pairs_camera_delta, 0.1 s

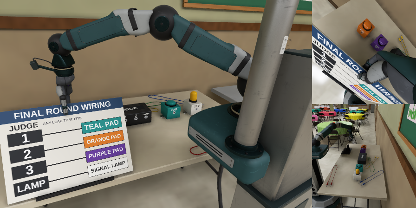R -332 29 732, 20 96 -17, -33 23 92, 0, tips 16 39 124, 21 53 125, 6 54 125. Base. Camera 583, 4 -91 -41

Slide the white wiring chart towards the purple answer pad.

position x=+0 y=+0 z=+0 rotation rx=+0.0 ry=+0.1 rz=+0.0 grip=+9 thumb thumb_x=+0 thumb_y=-7 thumb_z=+0 index index_x=+0 index_y=+8 index_z=+0 middle middle_x=+1 middle_y=+7 middle_z=+0
